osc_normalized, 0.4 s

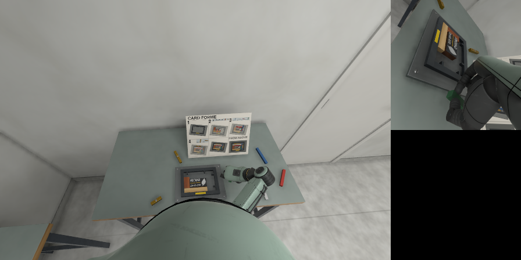R 497 -130 57, 28 -5 -96, 15 99 -1, 4, tips 22 39 128, 24 69 131, 8 54 76, -13 51 67. Base. Head 10 50. Camera 106 12 939, 63 11 -77, 17 -99 0

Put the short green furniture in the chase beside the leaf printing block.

[-0.201, 0.402, 0.145, -0.031, -0.024, 0.310, 0.99, 0.000, 0.000, 0.000, 0.000, 0.000, 0.000, 0.000, 0.000, 0.000, 0.000, 0.000, 0.000, 0.000, 0.000, 0.000, 0.000, 0.000]
